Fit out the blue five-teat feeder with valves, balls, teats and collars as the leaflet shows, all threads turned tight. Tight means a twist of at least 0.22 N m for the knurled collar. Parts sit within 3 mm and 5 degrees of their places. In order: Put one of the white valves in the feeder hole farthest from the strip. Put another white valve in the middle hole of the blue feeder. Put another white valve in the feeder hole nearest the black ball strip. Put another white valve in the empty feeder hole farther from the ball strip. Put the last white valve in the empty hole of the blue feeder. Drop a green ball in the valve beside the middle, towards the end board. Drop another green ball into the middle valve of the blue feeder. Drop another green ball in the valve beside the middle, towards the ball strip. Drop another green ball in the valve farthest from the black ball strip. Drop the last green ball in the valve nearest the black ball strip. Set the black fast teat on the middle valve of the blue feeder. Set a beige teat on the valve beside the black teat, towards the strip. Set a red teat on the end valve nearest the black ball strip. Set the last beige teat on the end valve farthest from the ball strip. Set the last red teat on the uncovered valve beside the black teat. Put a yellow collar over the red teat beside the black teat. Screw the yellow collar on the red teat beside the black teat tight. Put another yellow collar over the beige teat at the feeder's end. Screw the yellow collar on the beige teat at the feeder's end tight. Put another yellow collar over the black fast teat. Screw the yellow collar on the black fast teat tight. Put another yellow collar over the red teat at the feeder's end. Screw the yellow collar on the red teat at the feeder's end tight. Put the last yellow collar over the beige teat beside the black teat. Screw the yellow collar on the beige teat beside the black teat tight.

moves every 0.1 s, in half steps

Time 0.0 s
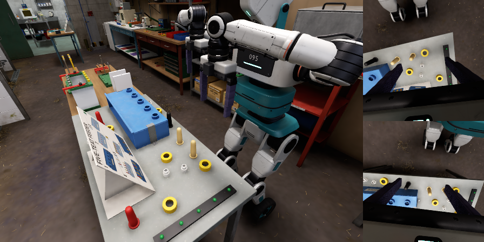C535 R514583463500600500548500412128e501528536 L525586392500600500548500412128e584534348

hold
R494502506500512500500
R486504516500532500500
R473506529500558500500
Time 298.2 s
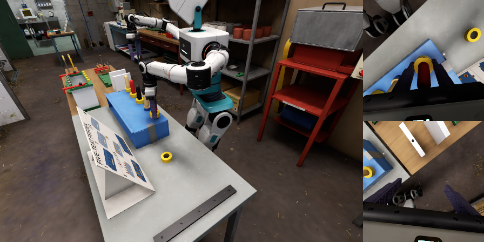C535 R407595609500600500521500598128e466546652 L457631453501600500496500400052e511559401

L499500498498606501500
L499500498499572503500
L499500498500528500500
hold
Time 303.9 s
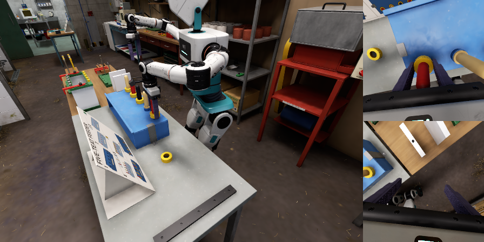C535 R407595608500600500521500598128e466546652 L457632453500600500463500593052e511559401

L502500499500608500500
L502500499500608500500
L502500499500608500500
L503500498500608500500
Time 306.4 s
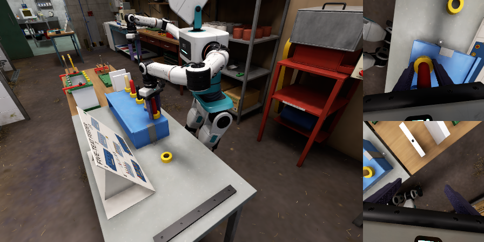C535 R407595609500600500521500598128e466546652 L457632453500600500446500416052e511560401

hold
hold
hold
L500502500500496500500
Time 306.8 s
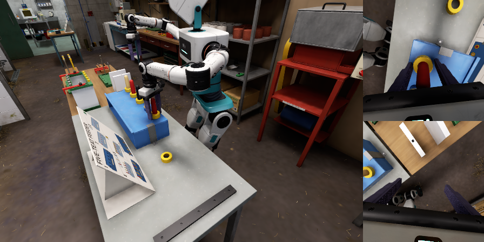C535 R407595608500600500521500598128e466546652 L457632453500600500446500416065e511560401

L500502500500464500500
L501500502500422500500e502496499
L501500502500398500500
L500500500500392500500
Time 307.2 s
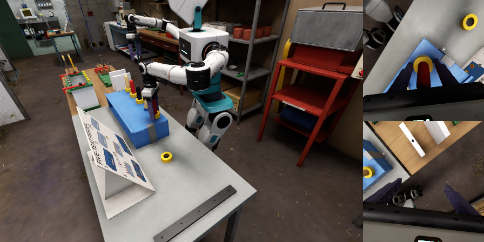C535 R407595609500600500521500598128e466546652 L457632453500600500492500400065e511559401

L500500500500392500500
L502500499500392500500e503496498
L502500499500392500500
L500500500500392500500
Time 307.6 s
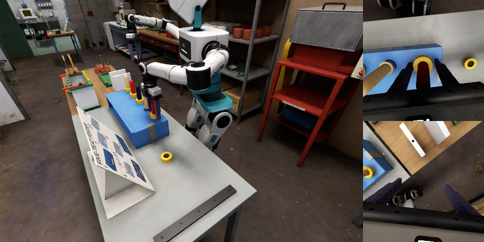C535 R407595608500600500521500598128e466545652 L457632453500600500567500426065e511559401

L498500501500392500500
L500500500500392500500e502496499
L500500500500394500500
L500500500500394500500
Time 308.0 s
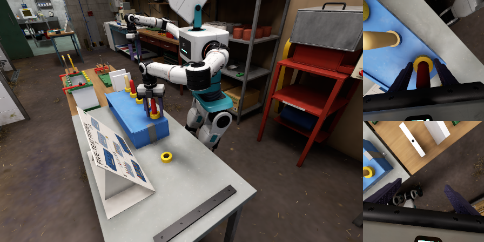C535 R407595608500600500521500598128e466545652 L457632453500600500600500498065e511559401

L500500500500392500500
L500500500500392500500e503498498
L500500500500392500500
L500500500500392500500
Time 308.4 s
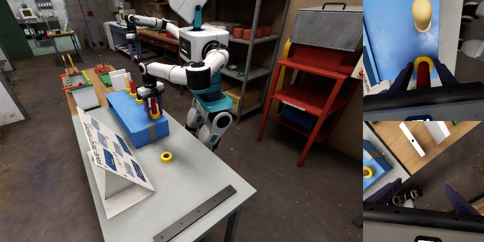C535 R407595609500600500521500598128e466545652 L457632453500600500570500571065e511559401

L500500500500392500500e501494502
L500500500500392500500
L500498500500392500500
L500498500500392500500
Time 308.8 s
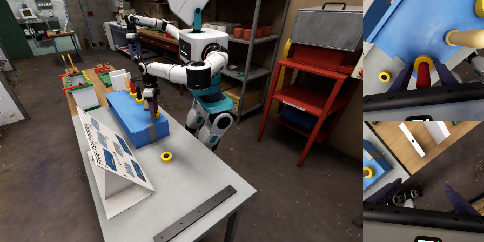C535 R407595609500600500521500598128e466547652 L457632453500600500496500600065e511559401

L500502500500394500500
L500500500500396500500
L500500500500428500500e498494501
hold
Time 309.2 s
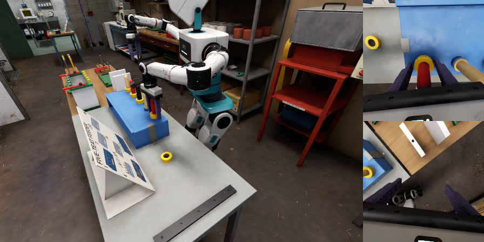C535 R407595609500600500521500598128e466546652 L457632453500600500432500574065e511559401

L500502500500496500500
L500502500500500500482
hold
L500498500
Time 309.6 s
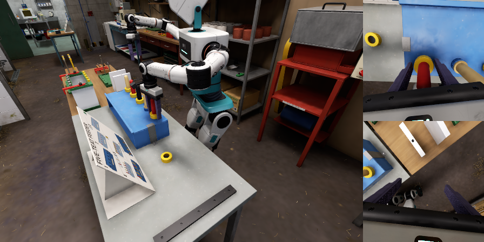C535 R407595609500600500521500598128e466546652 L457632453500600500431500572065e511559401

hold
hold
hold
L502500499499502498491
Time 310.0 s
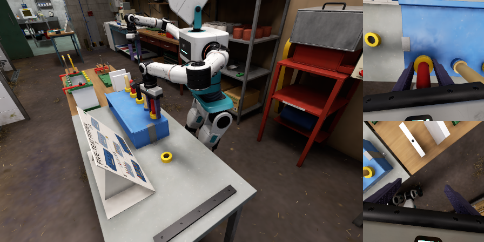C535 R407595609500600500521500598128e466546652 L457632453500600500431500572053e511559401

L502500499499536498500
L502500499500580500500
L502500499498602501500
L502500499498606501500
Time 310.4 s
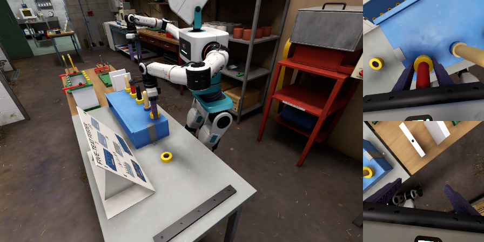C535 R407595609500600500521500598128e466546652 L457632453500600500482500598053e511559401

L502500499500608500500e500498500
L502500499499608498500
L501500497500608500500
L501500497498608501500
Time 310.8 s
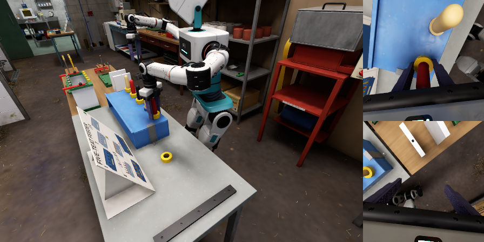C535 R407595609500600500521500598128e466545652 L457633454500600501559500581053e511559401

L501500497498606501500e502496499
L501500497498606501500
L501500497498608501500
L501500497498608501500
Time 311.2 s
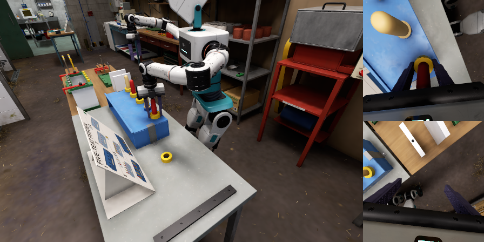C535 R407595609500600500521500598128e466545652 L457633454500600500599500513053e511559401

L501500497498606501500
L501500497498606501500e503496498
L501500497498608501500
L501500497501608502500
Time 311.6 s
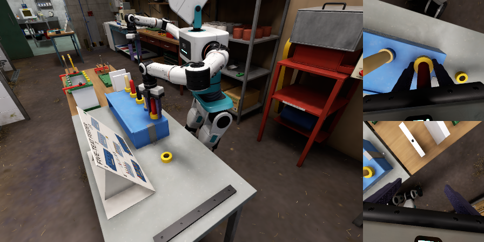C535 R407595609500600500521500598128e466545652 L457633454501600500578500437053e511560401

L499500498501606502500
L499500498501606502500e503498498
Re500502500 L499500498501608502500
L502500499500608500500e502498499
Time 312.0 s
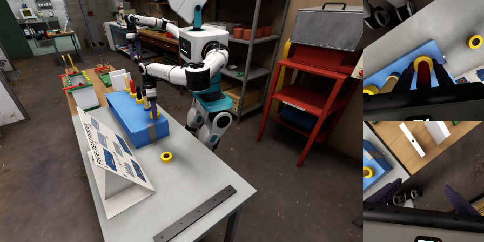C535 R407595609500600500521500598128e466545652 L457633453500600500511500401053e511560401

L504500500500574500500
L503500498500532500490
L502502499500510500490
L501502497500504500490
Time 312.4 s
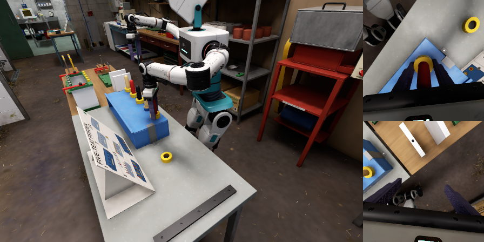C535 R407595609500600500521500598128e466545652 L457633453500600500488500401053e511560401

hold
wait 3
L500500500500500500500
hold
hold
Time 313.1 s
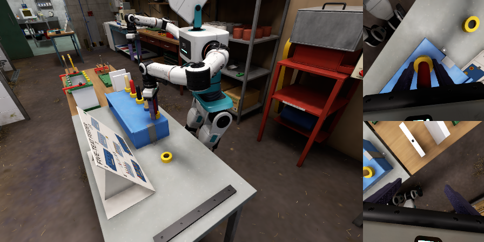C535 R407595608500600500521500598128e466545652 L457633453500600500487500401053e511560401

hold
L500500500500498500512
hold
hold
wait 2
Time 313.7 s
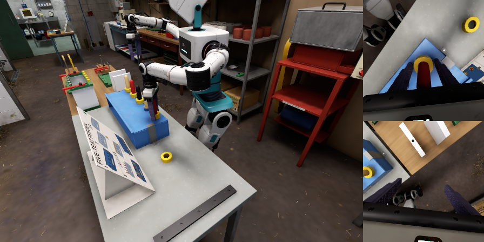C535 R407595608500600500521500598128e466545652 L457633453500600500488500401065e511560401

hold
L500484500500480500500
L501466497500458500500
L501446497500434500500
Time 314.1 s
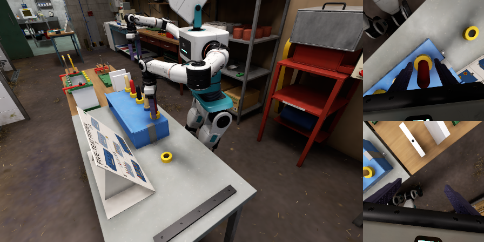C535 R407595608500600500521500598128e466545652 L457628453500600500509500400065e511558401

L500432500500414500500
L500426500500404500500
L500422500500400500500e499460506
L500422500502398499500e500454507
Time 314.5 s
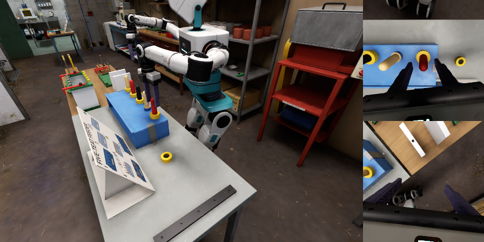C535 R407595608500600500521500598128e466545652 L457611453499600500573500432065e512552402

L502428499502398499507
L505460482500398500500
L511496462499398498500
L520534442502400499500
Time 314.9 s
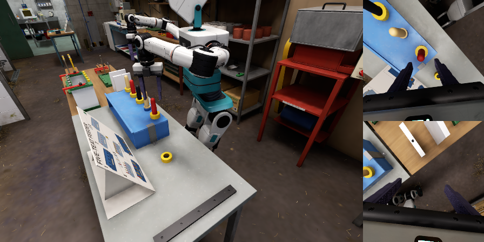C535 R407595609500600500521500598128e466545652 L459605448500600500600500502071e515547401

L522560431500400500500
L524572426500398500500e567526479
L524572423500398500500
L525570425500400500500
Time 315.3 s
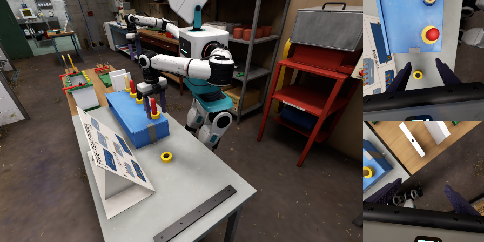C535 R407595609500600500521500598128e466545652 L464620431500600501570500571072e529553396

L524570426500400500500
L524570426500398500500
L524570426497398499500
L525570425497400499500
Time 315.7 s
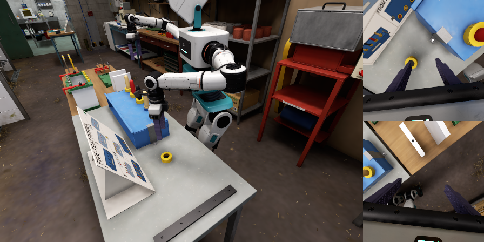C535 R407595608500600500521500598128e466545652 L469636415500600500501500600072e540560395

L523568428500402500500
L520562438500414500500
L515556453498434501500e512506500
L509546473498462501500e502500499
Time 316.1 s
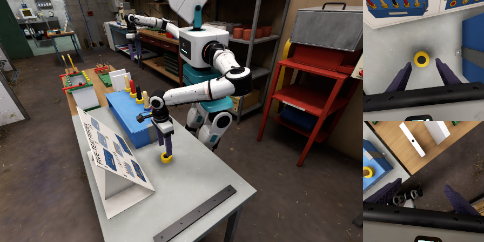C535 R407595608500600500521500598128e466545652 L473649403500600501446500584072e545563395

L502536489
L501520497
hold
L500500500
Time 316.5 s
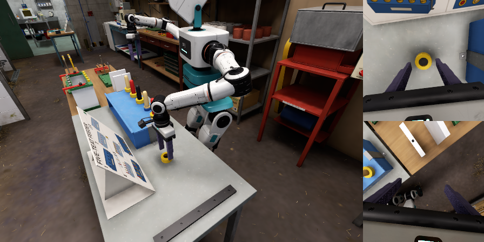C535 R407595609500600500521500598128e466545652 L474653402500600500444500583072e545563395

hold
L500502500
L500518500
L498532501
L498536501
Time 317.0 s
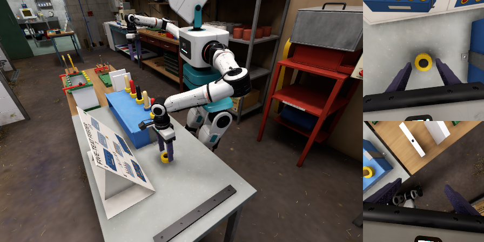C535 R407595609500600500521500598128e466545652 L474657402500600500444500583072e544563395

L500530500
L500518500
hold
hold
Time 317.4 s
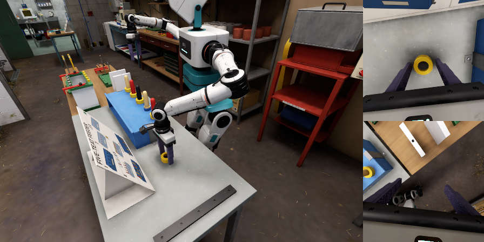C535 R407595608500600500521500598128e466545652 L474661402500600500444500583072e542564395

L499498498500500500475
hold
hold
hold
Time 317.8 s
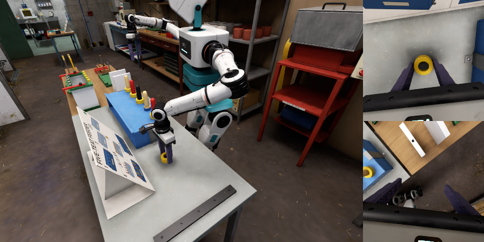C535 R407595608500600500521500598128e466545652 L473661402500600500444500583053e542564395

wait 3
L500500500500500500492
hold
hold
L500478500
L500450500
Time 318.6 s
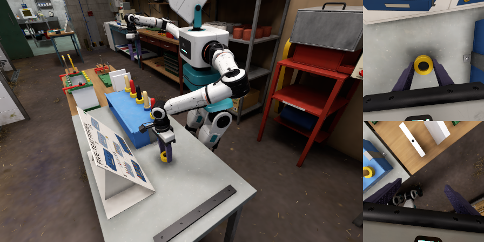C535 R407595608500600500521500598128e466545652 L473657402500600500444500583053e543564395

L501420502
L501398502
L500386500
L499382503
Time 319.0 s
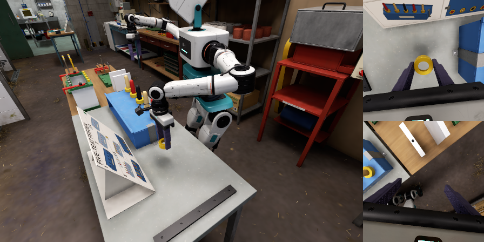C535 R407595608500600500521500598128e466545652 L473635402499600500444500583053e548561395

L498382508
L495384518
L489392538499502498500e474472500
L484402557499504498500e462466500
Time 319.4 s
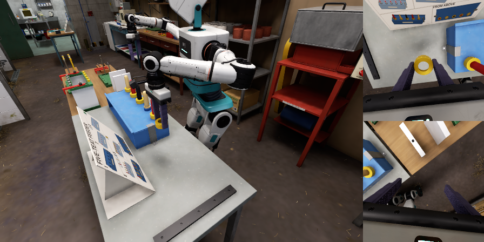C535 R407595608500600500521500598128e466545652 L472610408500600499445500583053e546557395

L478418578500510500500
L473438595502516499500
L471458606502518499500
L467474611502516499500
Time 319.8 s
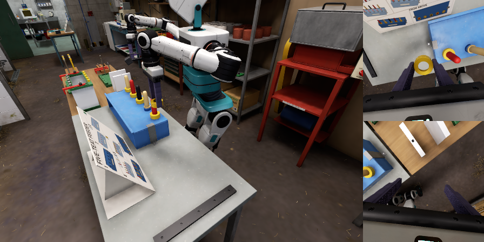C535 R407595608500600500521500598128e466545652 L466598429500600499455501589053e533550396

L466482614502516499500e420468520
L467486616503516501500e418464528
L469486615501514502500e418464536
L468486613501514502500
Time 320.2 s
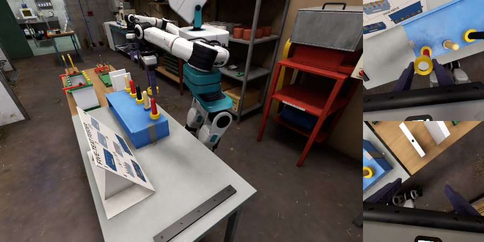C535 R407595608500600500521500598128e466545652 L459594454500600499465501594053e514542402

L468488613503516501500
L470492609503516501500
L475514587500512500500
L482536561500508500500
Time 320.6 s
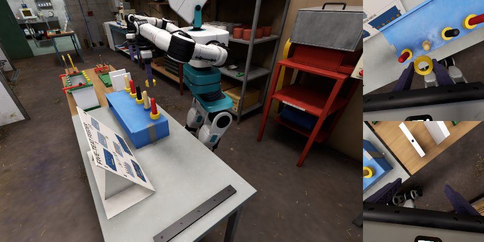C535 R407595609500600500521500598128e466545652 L453595475501600499475501597053e497537414

L491542530
L496536509
L500520500
hold
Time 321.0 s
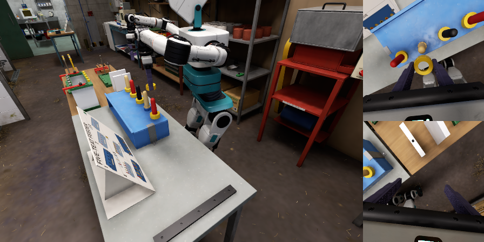C535 R407595608500600500521500598128e466545652 L452601478500600500476500597053e493540416

hold
L480502494
L460506490
L455522489e488508508
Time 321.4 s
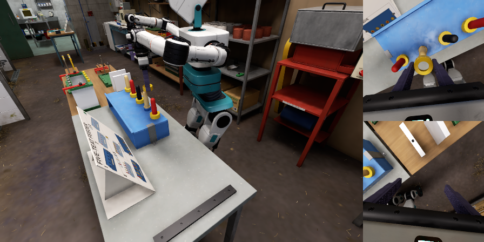C535 R407595608500600500521500598128e466545652 L447603476501600500476501597053e492541417

L463540490501500502500e490514504
L480558494
L492570498
L498570501
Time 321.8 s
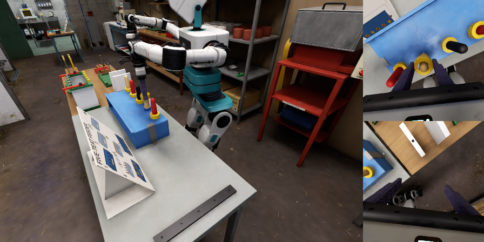C535 R407595608500600500521500598128e466545652 L443616475500600500476500597053e490546417

L500562500
L500548500
L500534500
L501526502
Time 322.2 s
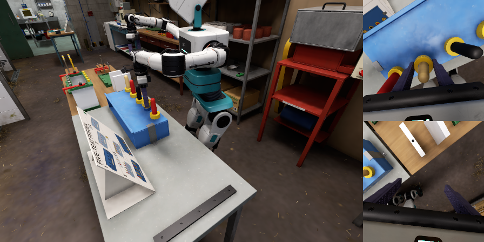C535 R407595608500600500521500598128e466545652 L443626475500600500476500597053e489552416

L500520500
L500518500
L500516500
L500510500
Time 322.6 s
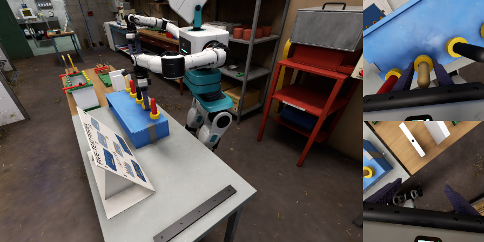C535 R407595608500600500521500598128e466545652 L443629475500600500476500597053e489554416

hold
hold
L500506500500546500500
L500506500500590500500
L500506500500608500500e500502500
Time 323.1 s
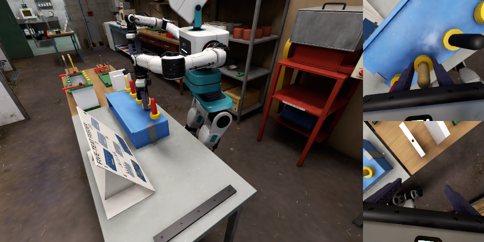C535 R407595609500600500521500598128e466545652 L443629475500600500508500600053e489554416

L500506500500610500500
L500506500500610500500
L500506500500610500500
L500506500500610500500
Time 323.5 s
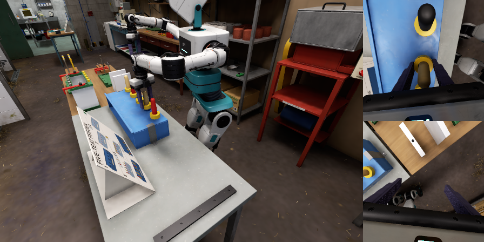C535 R407595608500600500521500598128e466545652 L443629475500600500578500562053e489555416

L500506500500610500500
L500506500500610500500e500500500
L500506500500610500500
L500506500500610500500
